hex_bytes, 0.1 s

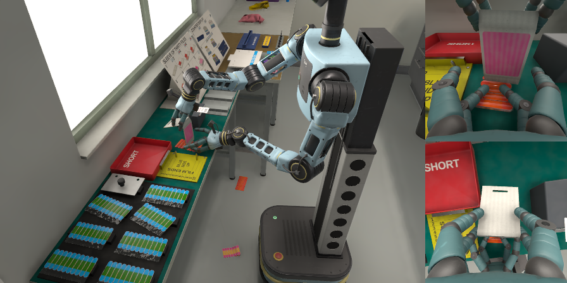R -161 758 1153, -33 94 12, 37 1 93, 49, tips 18 -27 132, 19 38 134, -19 43 132, -19 -36 131. L -110 845 1126, -91 30 29, 30 -1 95, 112, tips 19 66 131, 19 -66 131, -19 -20 132, -19 13 133. Base. Camera 1675, -2 60 80, 100 3 0

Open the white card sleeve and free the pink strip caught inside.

7CE8037DD7F984980AB0B800800800800800800800800800800800800800800800800800800000800800800800800800800800800800800800800800800
